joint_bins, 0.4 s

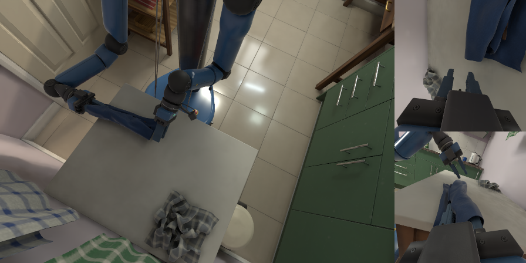R joints 17 12 82 90 -109 -114, 486 -120 812, -2 100 -3, 88 3 47, 28. L joints -18 -9 140 -13 -84 -77, 479 140 845, 75 -1 -66, -66 1 -75, 30. Torso joints 515. Base. Camera 606 305 1521, -30 -6 -95, -44 89 8

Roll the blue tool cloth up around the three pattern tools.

128 127 129 131 126 87 64 128 128 128 128 128 128 81 128 128 128 128
